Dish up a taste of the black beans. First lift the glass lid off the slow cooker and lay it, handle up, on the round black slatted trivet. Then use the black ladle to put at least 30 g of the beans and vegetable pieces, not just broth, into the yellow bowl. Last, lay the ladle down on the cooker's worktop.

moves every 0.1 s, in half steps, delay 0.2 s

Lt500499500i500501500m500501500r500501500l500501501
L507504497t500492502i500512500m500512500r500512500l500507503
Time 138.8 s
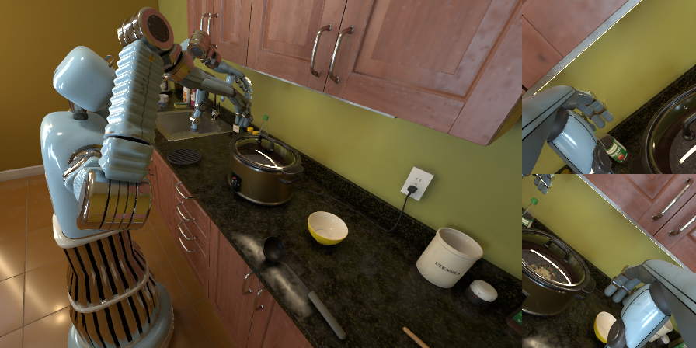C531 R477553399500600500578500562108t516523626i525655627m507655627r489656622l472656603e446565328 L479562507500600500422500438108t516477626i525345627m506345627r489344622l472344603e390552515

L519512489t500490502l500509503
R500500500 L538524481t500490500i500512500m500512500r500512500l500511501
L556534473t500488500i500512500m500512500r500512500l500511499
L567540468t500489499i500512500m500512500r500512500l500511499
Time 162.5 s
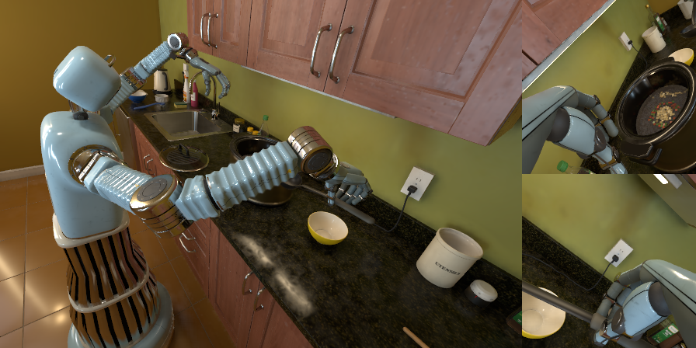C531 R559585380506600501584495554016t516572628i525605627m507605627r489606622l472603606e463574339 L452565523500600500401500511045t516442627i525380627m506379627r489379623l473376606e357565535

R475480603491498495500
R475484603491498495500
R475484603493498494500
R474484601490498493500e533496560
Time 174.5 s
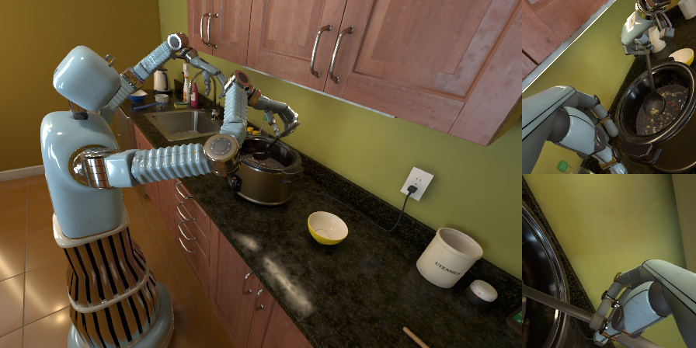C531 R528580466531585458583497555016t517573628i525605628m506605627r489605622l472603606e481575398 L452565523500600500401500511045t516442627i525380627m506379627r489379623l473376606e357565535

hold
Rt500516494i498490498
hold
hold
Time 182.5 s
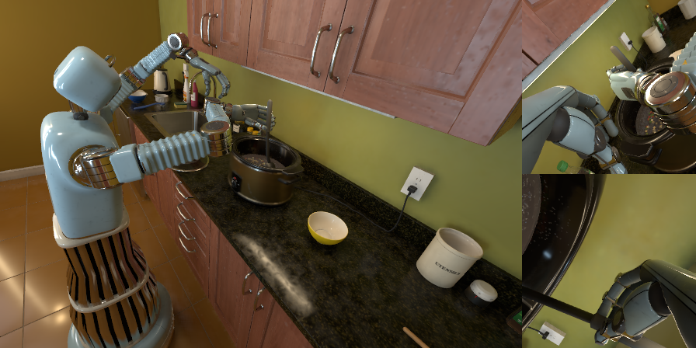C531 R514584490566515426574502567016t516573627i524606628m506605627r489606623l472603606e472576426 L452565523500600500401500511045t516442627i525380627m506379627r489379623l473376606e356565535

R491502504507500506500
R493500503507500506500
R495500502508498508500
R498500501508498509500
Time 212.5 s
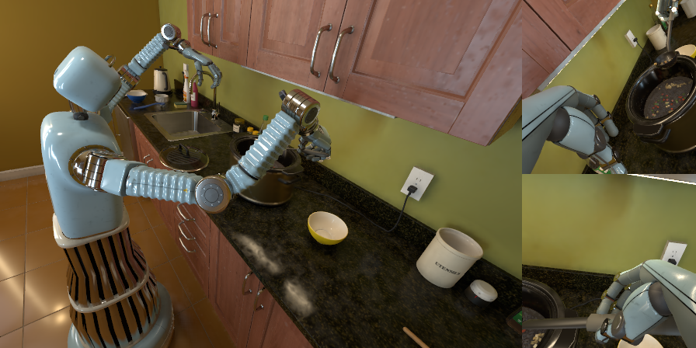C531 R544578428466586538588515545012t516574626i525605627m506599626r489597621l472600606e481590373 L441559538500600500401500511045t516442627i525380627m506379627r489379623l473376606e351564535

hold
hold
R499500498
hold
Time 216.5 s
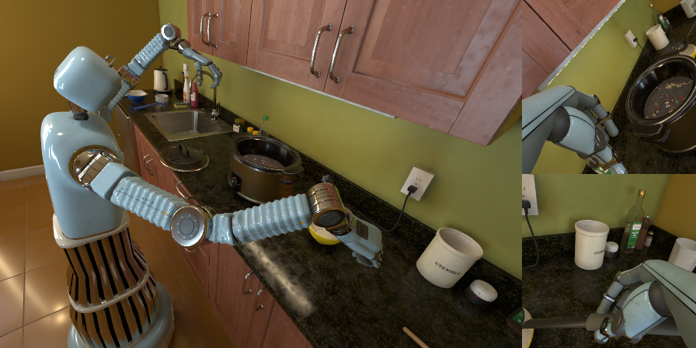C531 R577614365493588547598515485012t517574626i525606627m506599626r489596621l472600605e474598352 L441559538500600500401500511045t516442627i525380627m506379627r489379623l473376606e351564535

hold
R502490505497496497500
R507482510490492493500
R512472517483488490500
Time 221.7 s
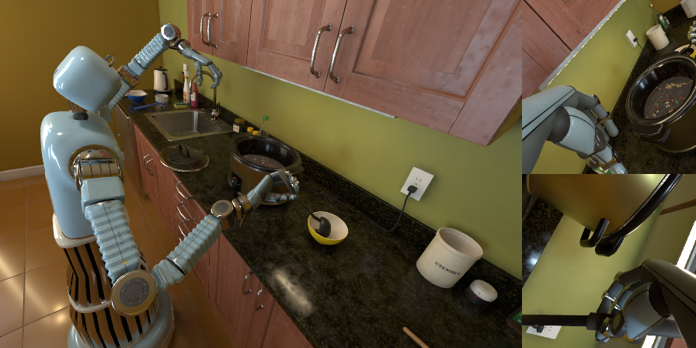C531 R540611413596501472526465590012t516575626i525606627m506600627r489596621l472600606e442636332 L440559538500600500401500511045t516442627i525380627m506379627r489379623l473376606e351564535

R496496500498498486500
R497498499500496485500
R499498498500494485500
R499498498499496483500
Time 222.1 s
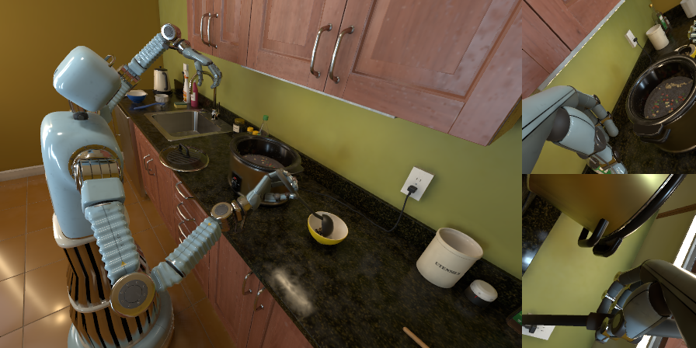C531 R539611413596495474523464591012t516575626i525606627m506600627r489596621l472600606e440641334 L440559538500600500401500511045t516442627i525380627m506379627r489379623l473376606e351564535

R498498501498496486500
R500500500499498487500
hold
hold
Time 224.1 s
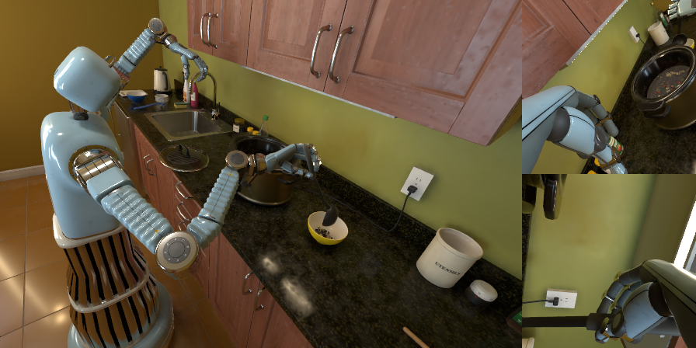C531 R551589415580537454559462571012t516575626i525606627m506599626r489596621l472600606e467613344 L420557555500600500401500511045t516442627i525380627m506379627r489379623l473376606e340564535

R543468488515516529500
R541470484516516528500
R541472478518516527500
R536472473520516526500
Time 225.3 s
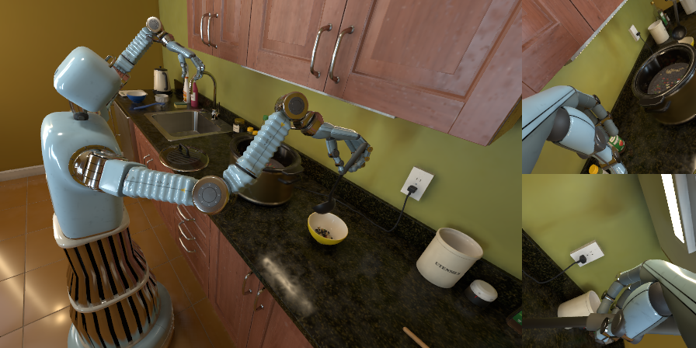C531 R569574398523592468594487530012t517574626i525606627m506599626r489596621l472600606e481589370 L417557558500600500401500511045t516442627i525380627m506379627r489379623l473376606e339564535

R499496457528516514500
R496500456529516516500
R492502458529516516500
R487502464529514516500
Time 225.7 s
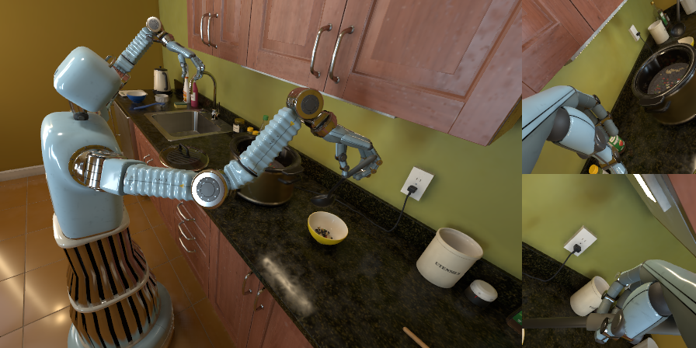C531 R569573390508599488598494516012t517574626i525606627m506599625r489596622l472600606e480583370 L417557558500600500401500511045t516442627i525380627m506379627r489379623l473376606e339564535

R481502476531512515500
R471498498530504513500
R462492517526496510500
R458484538520490506500
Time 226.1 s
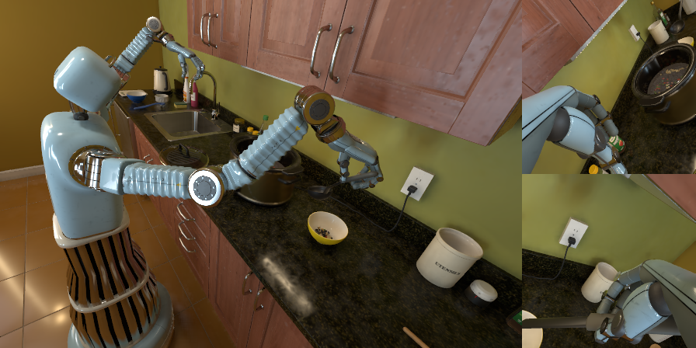C531 R566574383495599511600504506012t517574626i525606627m506599625r489596622l472600606e479580368 L417557557500600500401500511045t516442627i525380627m506379627r489379623l473376606e339564535

R456482554517486504500
R457482562513482501500
R461486570511480500500
R464492577509480500500
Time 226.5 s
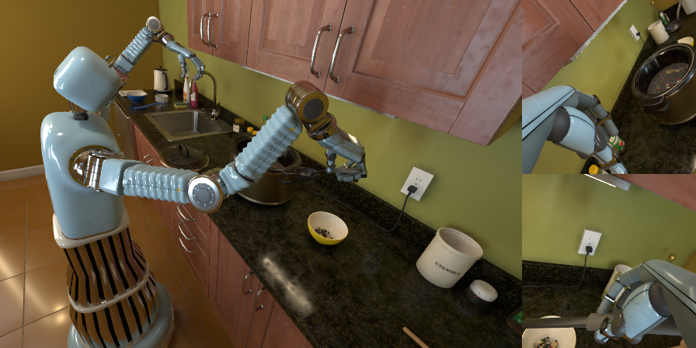C531 R557571391489596527599508513012t517574626i525606627m506599625r489596622l472600606e479583367 L417557557500600500401500511045t516442627i525380627m506379627r489379623l473376606e339564535

R467496584507478501500e504512520
R468502592504476500500e505506517
R470506596502476499500e506502519
R474508601497476499500e507498530
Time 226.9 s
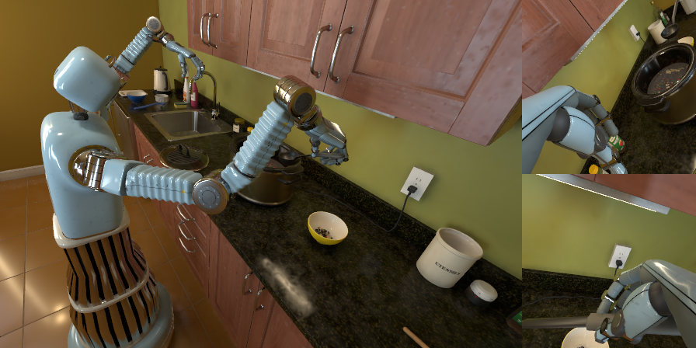C531 R549569408485594532596506528012t517574626i525606627m506599625r489596622l472600606e481587372 L417557558500600500401500511045t516442627i525380627m506379627r489379623l473376606e339563535

R475510603492478497500e508496544
R481508596483480490500e506492550
R486506583475484487500
R489508570470488487500
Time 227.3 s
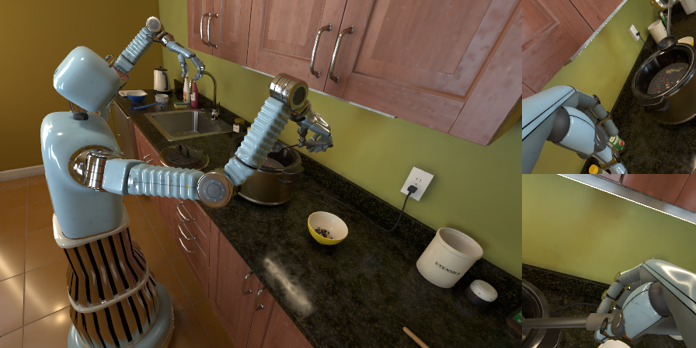C531 R542571430480595525590507544012t517574626i525606627m506599625r489596622l472600606e482587378 L417557557500600500401500511045t516442627i525380627m506379627r489379623l473376606e339564535

R490510561471492484500
R491510550477494486500
R493508538483494490500
R495504519491496495500
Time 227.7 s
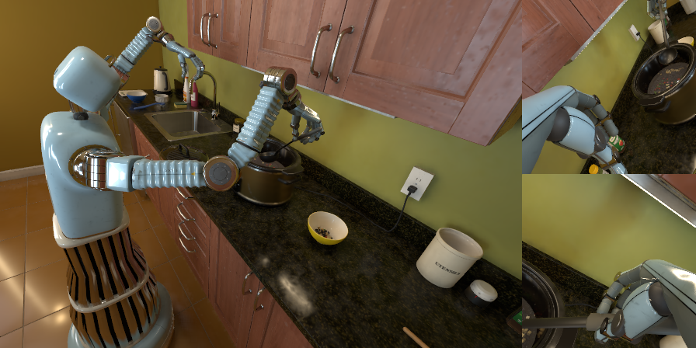C531 R540574445490599502586508551012t517574626i525606627m506599625r489596622l472600606e483583389 L417557558500600500401500511045t516442627i525380627m506379627r489379623l473376606e339563535

hold
hold
hold
Ri497484496m501499500r500501500l501500499
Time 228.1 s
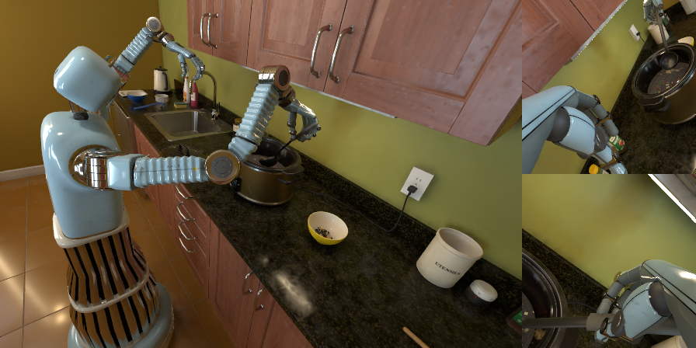C531 R539575450494600493585508553012t517574626i525606627m506599625r489596622l472600606e482583393 L417557558500600500401500511045t516442627i525380627m506379627r489379623l473376606e339564535

R496498506497500497500
R491498519489502494500
R486500532480502489500
R480502544473502483500
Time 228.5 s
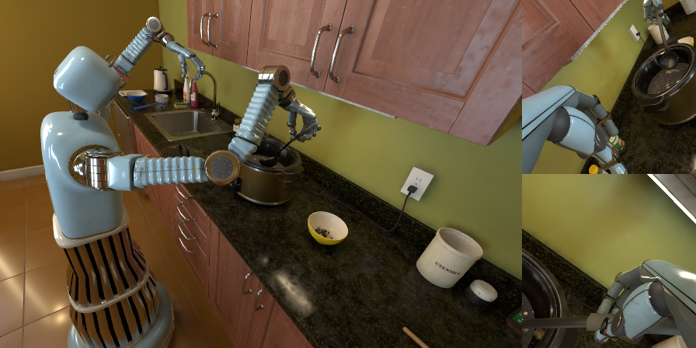C531 R539575450495600493585508553012t517574626i524606627m507599626r489596622l473600606e482583393 L417557557500600500401500511045t516442627i525380627m506379627r489379623l473376606e339564535

R476504550470502481500
R473502553470502481500
R469500555471500480500
R468498556471498480500
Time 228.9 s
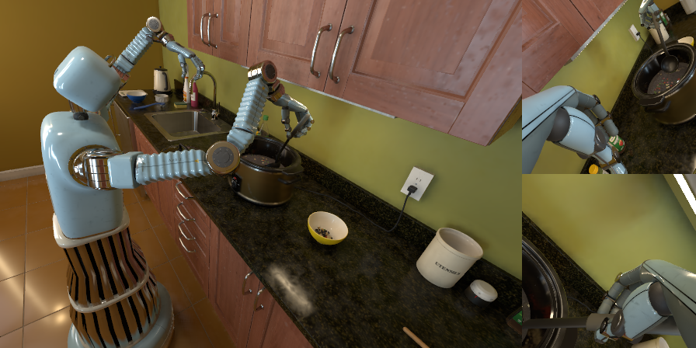C531 R536576458506596473587508549012t517574626i524606627m507599626r489597622l473600605e481580402 L416557558500600500401500511045t516442627i525380627m506379627r489379623l473376606e339564535

R467500554471496480500
R467504554471496480500
R466506552477496482500
R468510547483498486500
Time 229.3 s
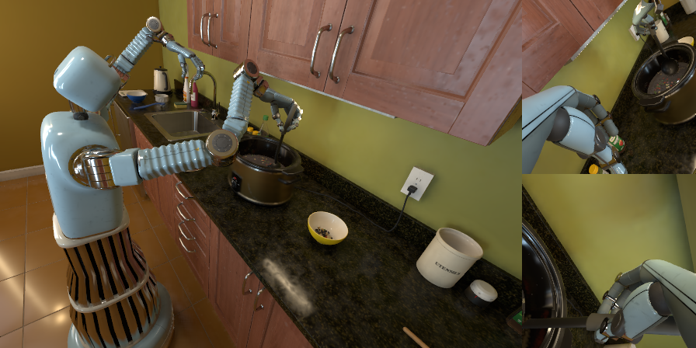C531 R530575470521586453587505548012t517574626i524606627m507599626r489597622l473600605e478577413 L416557558500600500401500511045t516442627i525380627m506379627r489379623l473376606e339563535

R471512539490498491500
R472514532494498496500
R475512528495500498500
R478512529497500497500
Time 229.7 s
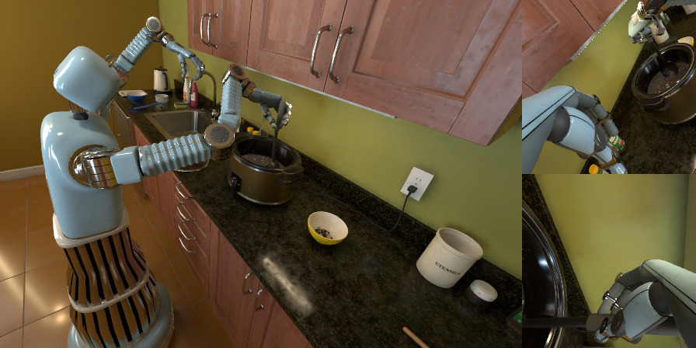C531 R523577480531575442587502549012t517574626i524606627m507599626r489597622l473600605e474577423 L416557558500600500401500511045t516442627i525380627m506379627r489379623l473376606e339563535

R476510530497500497500
R477508527497500497500
R476506526
R478504525
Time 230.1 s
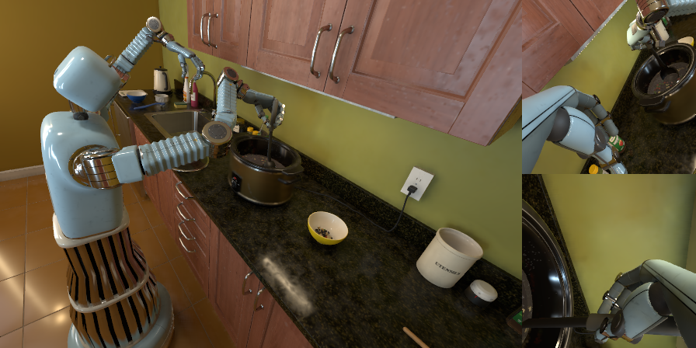C531 R518580486533572439587502549012t517574626i524606627m507599626r489597622l473600605e471578429 L417557558500600500401500511045t516442627i525380627m506379627r489379623l473376606e339564535

R480500524
R480498524
R480498524
R479500522
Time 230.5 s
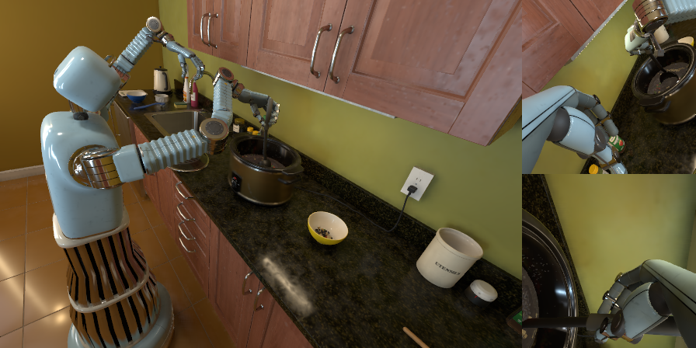C531 R513581492533571438587502549012t517574626i524606627m507599626r489597622l473600605e467578434 L417557558500600500401500511045t516442627i525380627m506379627r489379623l473376606e339564535

R479500522
R482498523
R480498524503500501500
R480500524
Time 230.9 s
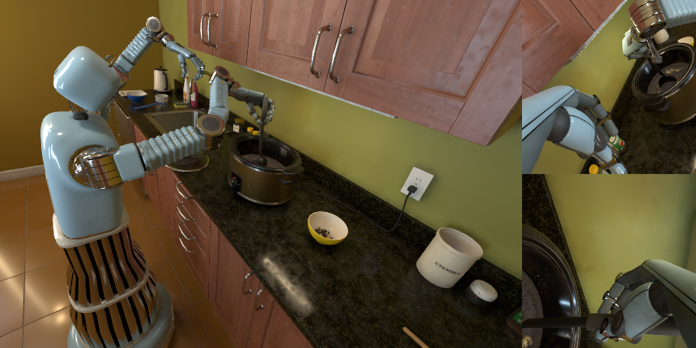C531 R509581498533571438587502549012t517574626i524606627m507599626r489597622l473600605e463577439 L416557558500600500401500511045t516442627i525380627m506379627r489379623l473376606e339564535

R484498518503500501500t502512495r500499500e485488515
R491498510506498504500
R504498494513498510500
R516498478520500515500
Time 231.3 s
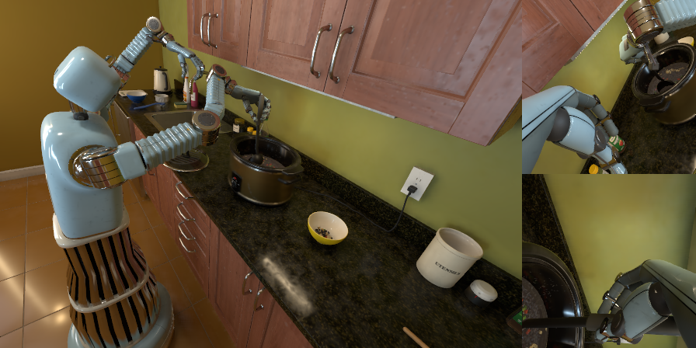C531 R504581503533572439587502549012t517574626i524606627m507599626r489597622l473600605e459575443 L416557558500600500401500511045t516442627i525380627m506379627r489379623l473376606e339564535

R525502467523500518500
R528506464523500518500
R528508464523500518500
R528510464524500520500
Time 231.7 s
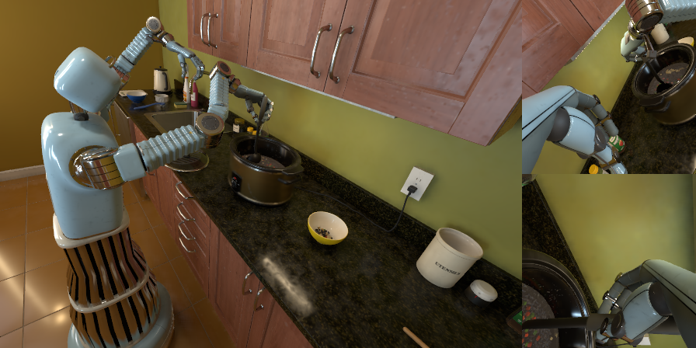C531 R507581500525583450586504550012t517574626i524606627m507599626r489596622l473600605e464576438 L416557558500600500401500511045t516442627i525380627m506379627r489379623l473376606e339564535

R529512461524502520500
R530516459523502518500i499485496r500501500
R531520460523500518500
R531522460524500520500
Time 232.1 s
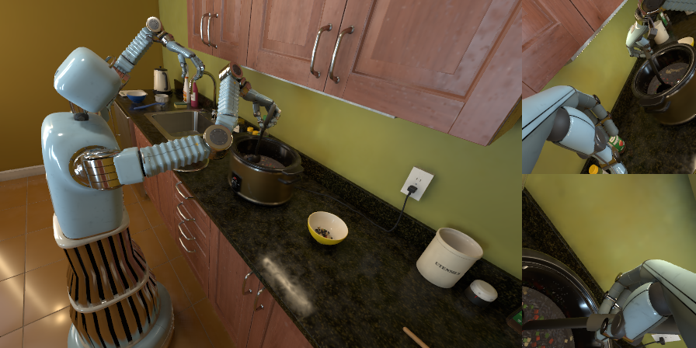C531 R513584493512593466586508551012t517574626i524606627m507599626r489596622l473600605e472582428 L417557558500600500401500511045t516442627i525380627m506379627r489379623l473376606e339564535

R531522460524500520500
R529522461523500518500
R526518465521500519500
R525510467521502517500
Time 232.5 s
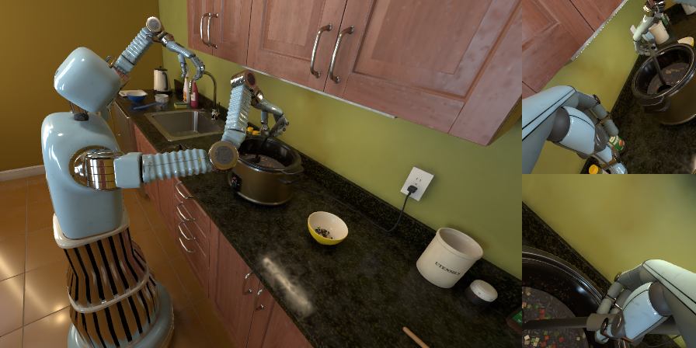C531 R519589484498599483584510553012t517574626i525606627m507599626r489597622l473600605e478590417 L417557558500600500401500511045t516442627i525380627m506379627r489379623l473376606e339564535

R524502470519502514500
R520496471514500511500
R516488478508500508500
R511478484
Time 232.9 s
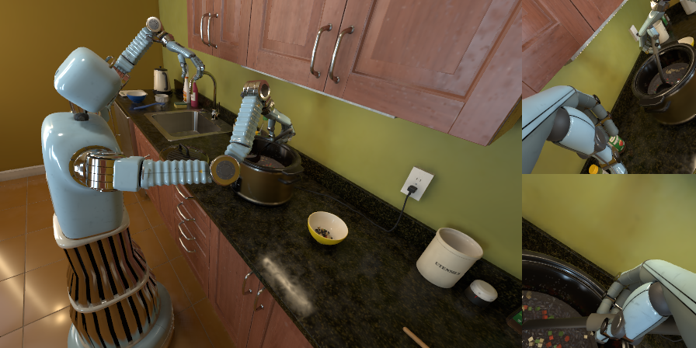C531 R525592478486599499583512554012t517574626i525606627m507599626r489597622l473600605e480596409 L416557558500600500401500511045t516442627i525380627m506379627r489379623l473376606e339564535

R505478491
hold
hold
hold
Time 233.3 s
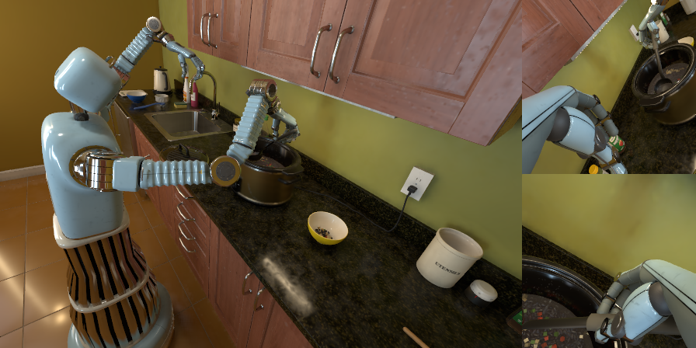C531 R527589475482598503582513555012t517574626i525606627m507599626r489597622l473600605e481594407 L417557558500600500401500511045t516442627i525380627m506379627r489379623l473376606e339564535

R500498500503500501500
hold
hold
hold
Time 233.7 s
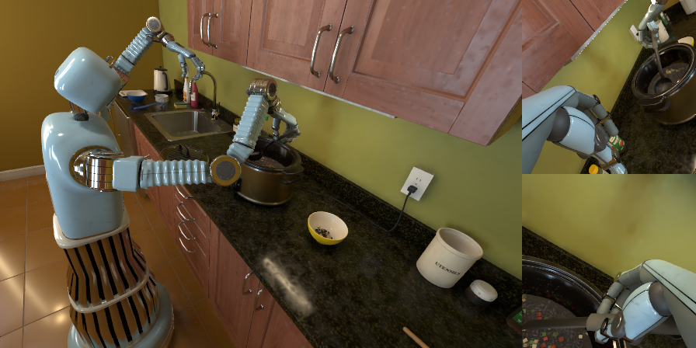C531 R527588475482598503583513555012t517574626i525606627m507599626r489597622l473600605e481594407 L417557558500600500401500511045t516442627i525380627m506379627r489379623l473376606e339564535

hold
hold
R499498498
hold
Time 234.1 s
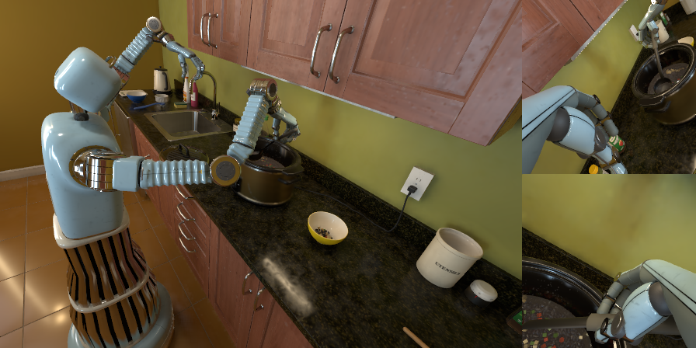C531 R527588475482598503583513555012t517574626i525606627m507599626r489597622l473600605e481594407 L417557558500600500401500511045t516442627i525380627m506379627r489379623l473376606e339564535

hold
hold
hold
hold
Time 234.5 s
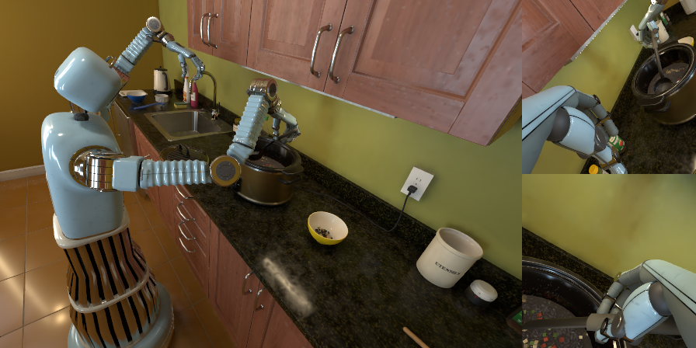C531 R527588475482598503582513555012t517574626i525606627m507599626r489597622l473600605e481594407 L417557558500600500401500511045t516442627i525380627m506379627r489379623l473376606e339564535

hold
hold
hold
hold
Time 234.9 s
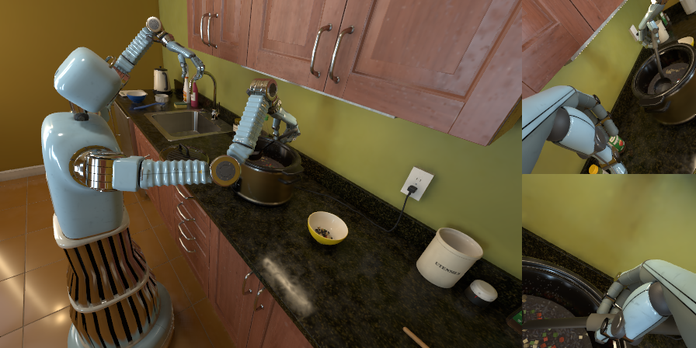C531 R527588475482598503582513555012t517574626i525606627m507599626r489597622l473600605e481594407 L417557558500600500401500511045t516442627i525380627m506379627r489379623l473376606e339564535

hold
hold
hold
hold
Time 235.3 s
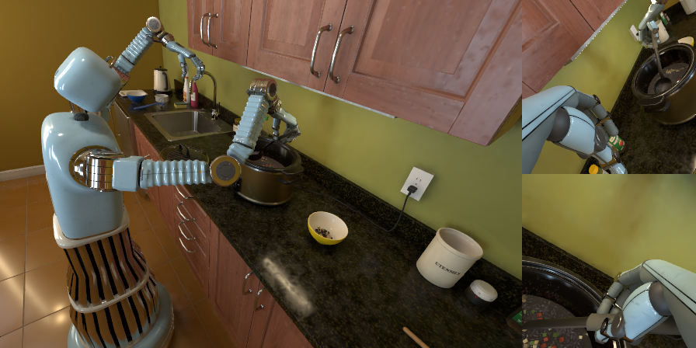C531 R527588475482598503583513555012t517574626i525606627m507599626r489597622l473600605e481594407 L417557558500600500401500511045t516442627i525380627m506379627r489379623l473376606e339564535

hold
hold
hold
hold
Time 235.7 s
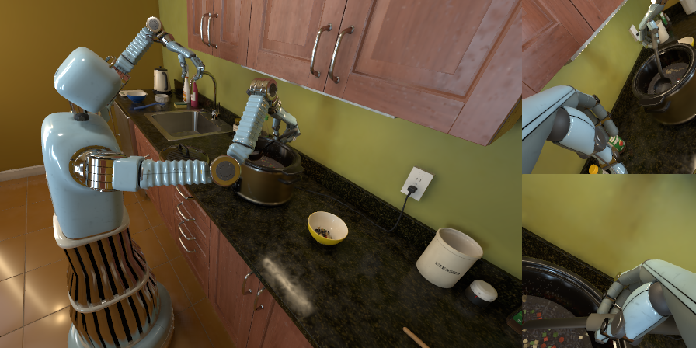C531 R527588475482598503583513555012t517574626i525606627m507599626r489597622l473600605e481594407 L417557558500600500401500511045t516442627i525380627m506379627r489379623l473376606e339564535

hold
hold
hold
hold
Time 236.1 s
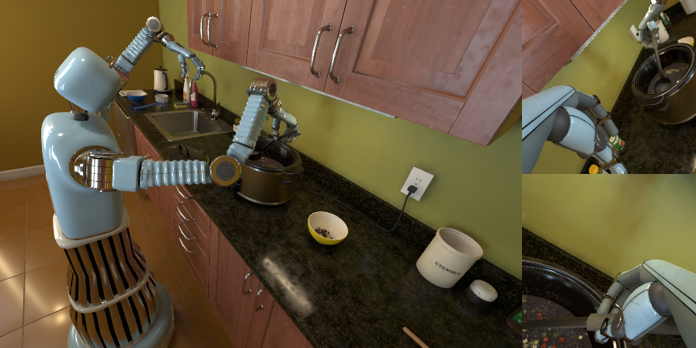C531 R527588475482598503582513555012t517574626i525606627m507599626r489597622l473600605e481594407 L417557558500600500401500511045t516442627i525380627m506379627r489379623l473376606e339564535

hold
hold
hold
hold
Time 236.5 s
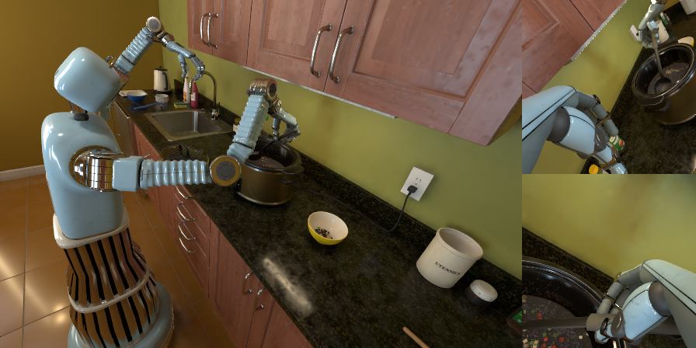C531 R527588475482598503582513555012t517574626i525606627m507599626r489597622l473600605e481594407 L417557558500600500401500511045t516442627i525380627m506379627r489379623l473376606e339564535

hold
hold
hold
R496490500494500496500
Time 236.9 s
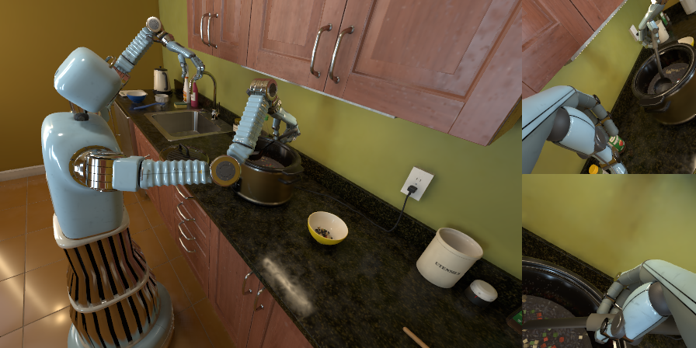C531 R527588475482598503582513555012t517574626i525606627m507599626r489597622l473600605e481594407 L417557558500600500401500511045t516442627i525380627m506379627r489379623l473376606e339564535

R494480501487498490500
R487468501482498484500
R484464503476498480500
R483464505473496477500
